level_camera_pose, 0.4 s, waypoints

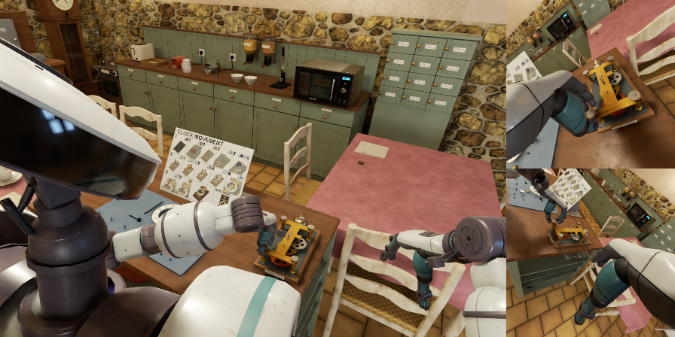R 385 587 511, 0 100 -1, -21 1 98, 119, tips 21 -14 152, 30 130 154, 6 130 155. L 63 737 758, 1 100 4, -33 4 -94, 29, tips 21 -33 153, 34 -83 155, 9 -82 154. Base. Camera 837, 2 50 86, 100 -3 0
R596647378500600499479501598119t500500500i500500500m500500500 L516684440501600504467504406029t500500500i500500500m500500500 B500500500

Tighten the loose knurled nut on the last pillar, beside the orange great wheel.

L515684440501600503467503406013t501492498i500504499m500504499
